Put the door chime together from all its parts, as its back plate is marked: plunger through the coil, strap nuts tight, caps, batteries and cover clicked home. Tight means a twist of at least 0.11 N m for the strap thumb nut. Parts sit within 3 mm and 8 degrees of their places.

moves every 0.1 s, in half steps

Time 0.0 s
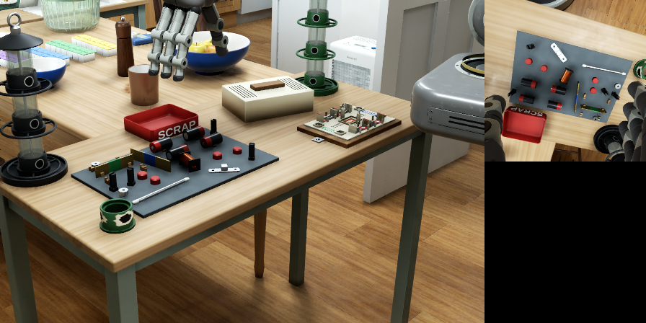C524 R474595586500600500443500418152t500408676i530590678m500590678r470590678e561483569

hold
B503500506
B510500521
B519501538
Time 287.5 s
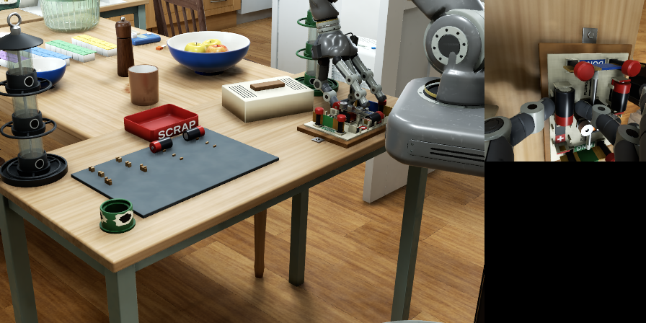C524 R562646665520595477563469429025t500474675i530603674m500523678r470599675e549513608

R500476500511500510500i500511492r500513492
R500472500515500513500t500500501i500514490r500516490
R500480500i500514490r500517488
R499490503503502501500i500510492m500501500r500512491
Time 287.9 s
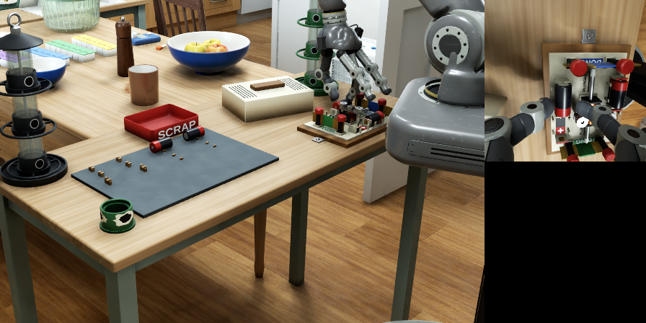C524 R562641665514598484565479427027t500473675i530616665m500524678r470614666e554506603

Ri500506495r500508494
Ri500504496
Rr500502498
Rt500499500
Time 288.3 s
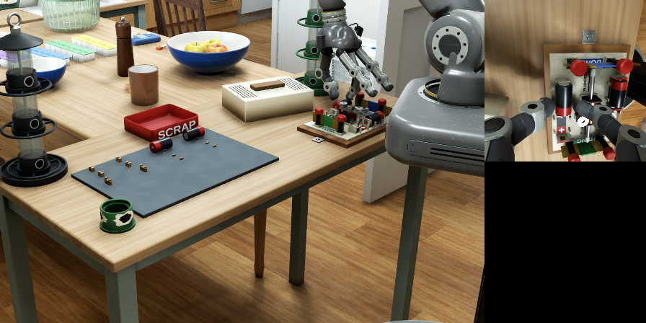C524 R562640666514598485565479427028t500473676i530623658m500525678r470623659e554506603

Rt500505500m500496500
hold
Rt500505500m500496500
Rt500505500m500496500
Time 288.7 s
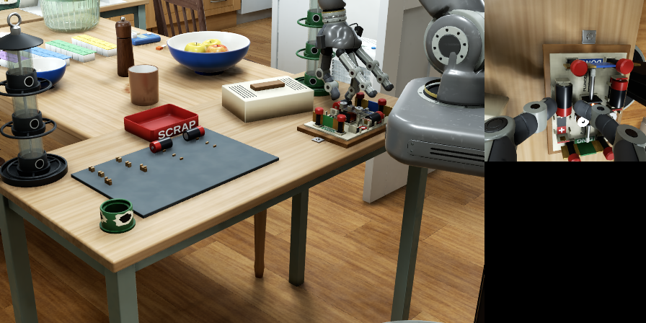C524 R562640666514598485565479427021t500477676i530624657m500521678r470622660e554506603

Rt500505500m500496500
Rt500505500m500496500
Rt500505500m500495500
Rt500505500m500496500
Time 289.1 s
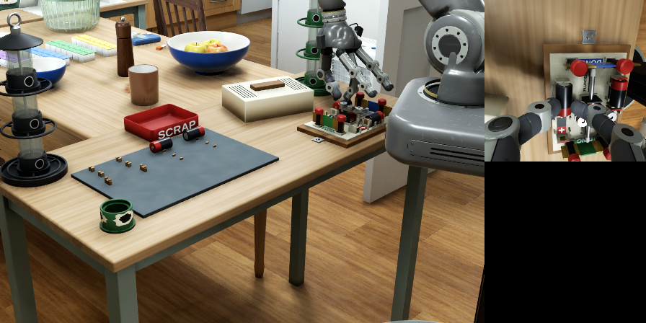C524 R562640666514598485565479427010t500483676i530624657m500517678r470622660e554506603

Rt500505500m500495500
Rt500505500m500495500
Rt500505500m500495500
Rt500504500m500495500
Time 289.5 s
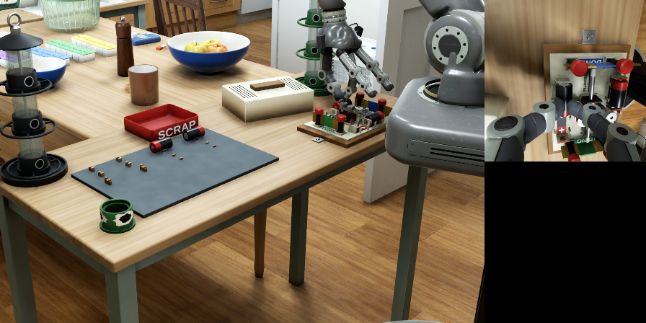C524 R562640666514598485564479427000t500488676i530624657m500511678r470622660e554506603

R500502500t500501499m500498499
R500506500t500511495i500497503m500483492r500501499
R500510500i500493506m500485493r500493506
R500514500t500504499i500493506m500495498r500489509
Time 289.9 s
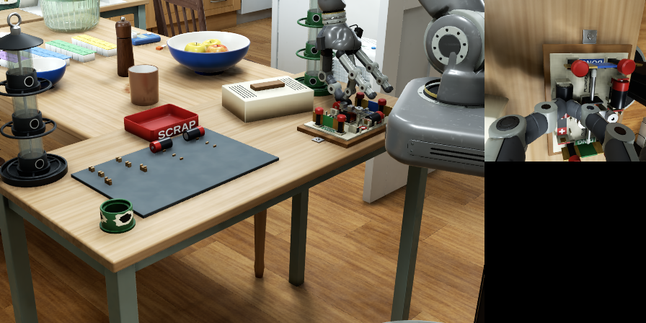C524 R562641666514598484564479426000t500491675i530622660m500509677r470619662e553506604

R500520500t500504499i500492506m500493498r500493505
R500524500i500492506r500500499
R500524500i500496503r500504496
R500526500i500501500r500502498
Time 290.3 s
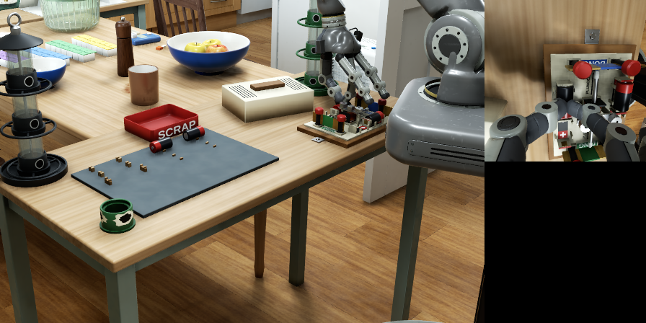C524 R562643666514598485564479426000t500491675i530613666m500511678r470614665e552508605

R500530500i500503498r500502499
R499532498i500503498
R501524497i500504496r500502499
R501506497
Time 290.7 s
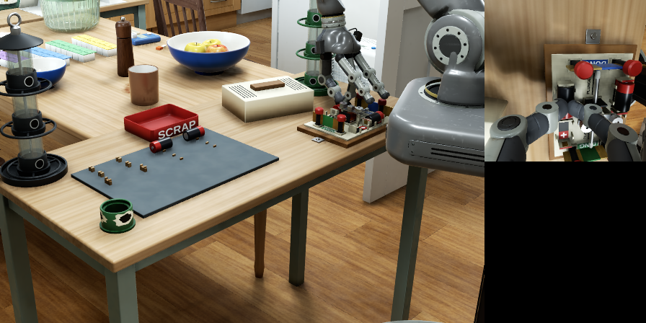C524 R562643666514598484564479427000t500492675i530614666m500512677r470616664e552508605

R501492497
hold
R500496500t500504498m500491497r500500499
R500498500t500506498m500490496
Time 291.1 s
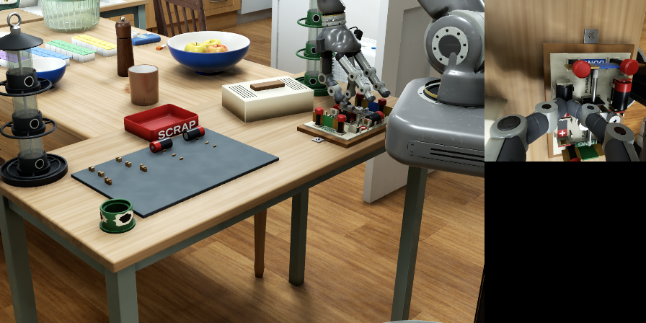C524 R562642666514598484564479427000t500491676i530615665m500510678r470617663e553507604

Rt500507497i500505496m500489495r500499501
Rm500488495r500499501
Rt500508496i500505496m500487494r500498502
R491486495500496500500t500503498i500505496m500493496r500499500
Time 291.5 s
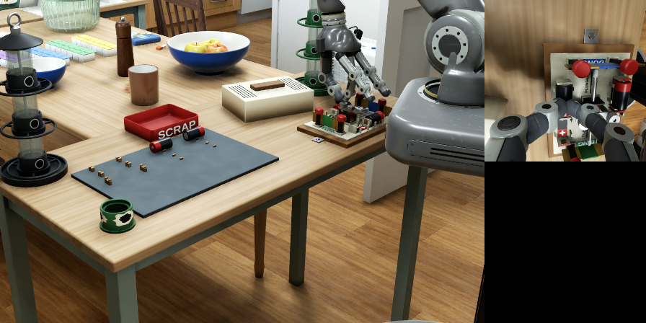C524 R562642666514598485565479427000t500491676i530616664m500509678r470616664e553507604

R479470488500488500500t500491500i500505496m500505499r500505496
R450474473501470502500t500481500i500505496m500517500r500509493
R417488459501450502500t500480500i500505495m500518501
R400496452501434502500t500486500e488482455
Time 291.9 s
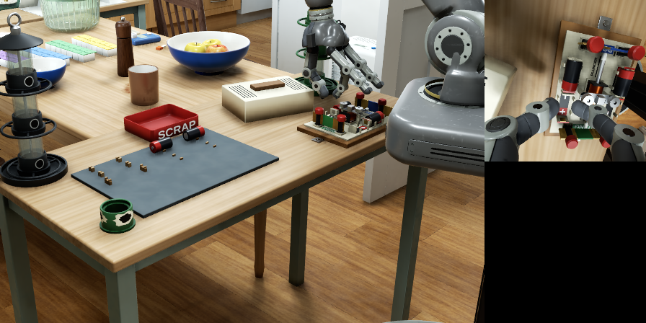C524 R551637660516598489580480443021t500477676i530621660m500522678r470624658e552503596

R399498448501426502500i500504496r500501499e491484458
R406500449501422502500i500503497
R406500449500418504500i500503497
R405500452500416504500
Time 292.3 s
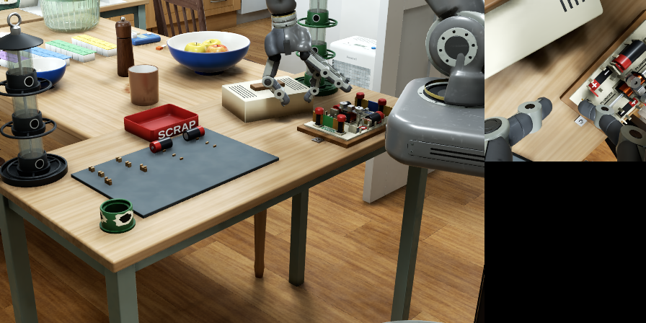C524 R531637650518598499598482491034t500470676i530620661m500528678r470623658e550500587

R410500454500414504500i500503497r500502498
R412500453499412503500i500503497
R412500453497412503500i500503497
R411500455497412503500i500507494r500503497
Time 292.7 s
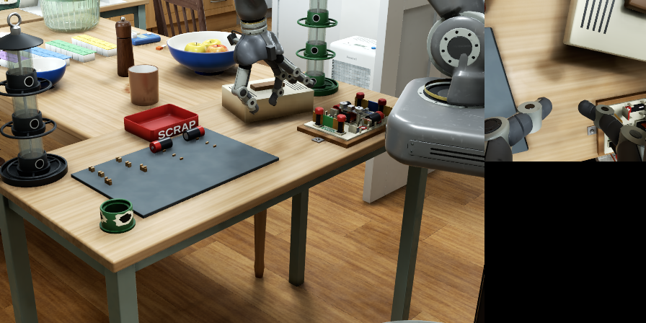C524 R511637640513599509581484556034t500470676i530618663m500528678r470623659e548498582

R414500456497414503500
R413500455497414503500i500508493
R411500455496414502500i500503497e494508516
R410500454496414500500e490514520
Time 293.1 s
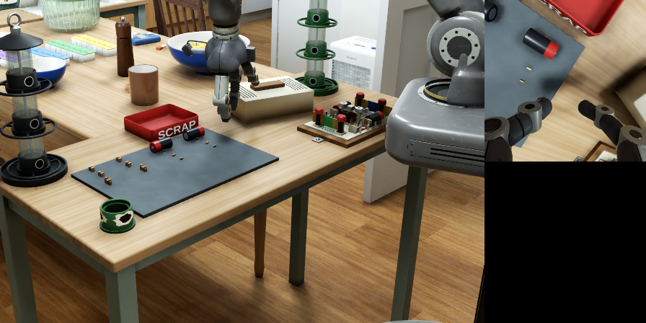C524 R488637628503599513520487597034t500470676i530625657m500528678r470623659e546500583

R408500454495416503500
R405500452495420503500
R403500452496424500500
R409506456497434499500
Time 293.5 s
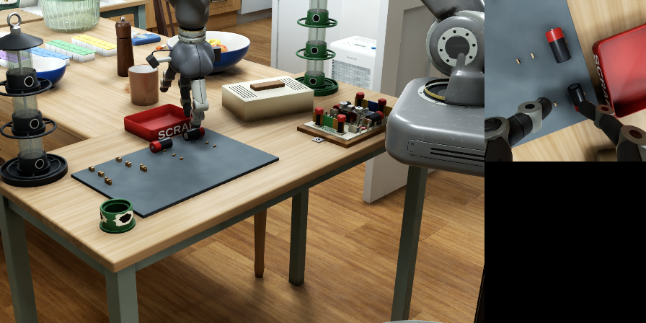C524 R467637618496600509458490590034t500470676i530625657m500528678r470623659e541505586

R420512460498446501500
R443520472498462501500
R469528486498478501500
R487522495499490503500
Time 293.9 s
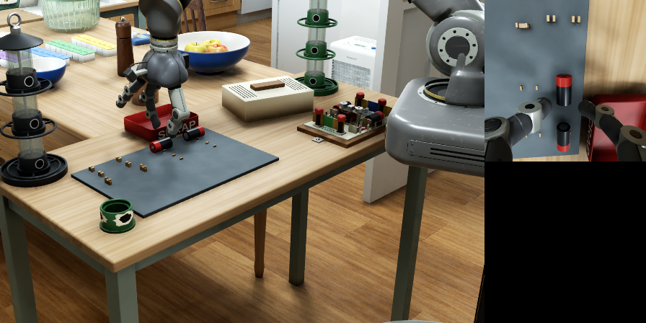C524 R453642611495600506432492573034t500470676i530625657m500528678r470622659e534513589

hold
hold
hold
R501516502500500500500
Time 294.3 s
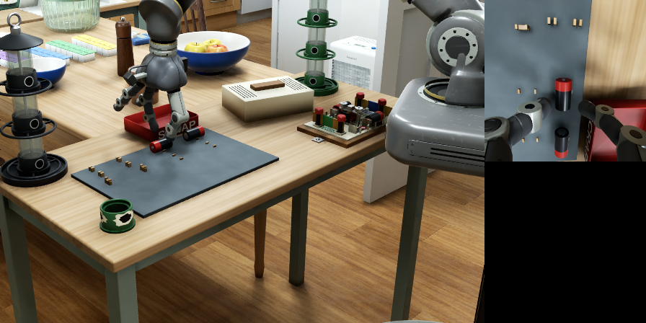C524 R453642611494600506431491572034t500470676i530625657m500528678r470622659e534513589

R503532501
R500536500500498500500
R500530500
R500516500
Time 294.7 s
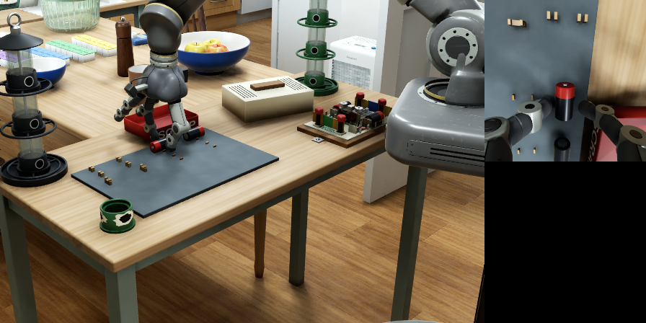C524 R453649611494600506430491571034t500470676i530625657m500528678r470622659e531517590

hold
hold
Rt500504500m500495500r500502498
Rm500494500
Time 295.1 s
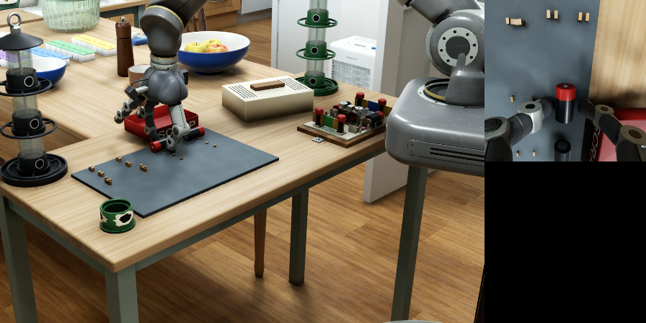C524 R453650611494600506430491571033t500471676i530625657m500527678r470622659e531517590

Rt500504500
Rt500504501m500494500
Rt500504501m500494500
Rt500505500m500499500
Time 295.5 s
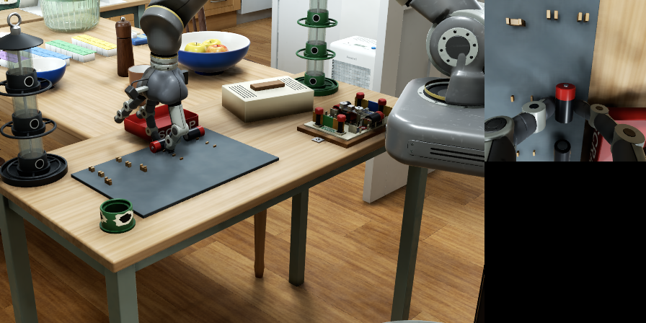C524 R453650611494600506430491571022t500475677i530625657m500521679r470621660e531517590

Rt500504498i500499501m500492497
Rt500513495i500494505m500479491r500499500
Rt500520491i500493506m500466484r500496503
Rt500523490i500492506m500464482r500493505
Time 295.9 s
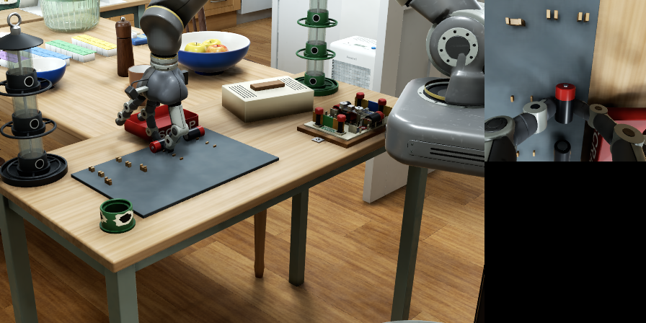C524 R453650611494600506430491571018t500477675i530619661m500519678r470615665e531517590

R502496499500502500500t500523490i500492506r500495504
R504478500500506500500i500492506r500497502
R510454502500512500500i500492505r500499501
R532434507499530498500i500492505
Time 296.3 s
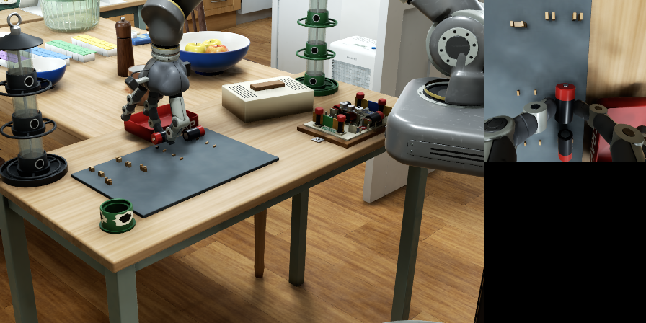C524 R455643611494600506437491577018t500477675i530609668m500519678r470610669e533514589

R559428512497550497500i500492505r500497502
R581440518497564497500i500492505r500498501
R596458522497572497500i500492505
R600474520495576498500i500493504r500498501e555456485
